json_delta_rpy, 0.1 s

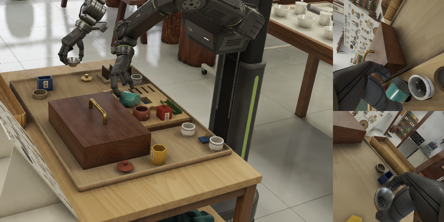R 594 -124 898, 0 0 -100, 99 16 0, 48, tips 12 8 104, 20 69 106, 5 68 105, -8 35 47, -18 35 43. L 507 143 881, -26 39 -88, -88 -47 5, 59, tips 13 -3 104, 20 -75 105, 6 -75 106, -8 -34 55, -18 -33 50. Base. Camera 1219 1521 1614, -48 -75 -46, -86 50 9

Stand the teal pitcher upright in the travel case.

{"right": {"grip": 0.41}, "left": {"position": {"x": -0.1, "y": -1.0, "z": -4.3}, "grip": 0.74}}
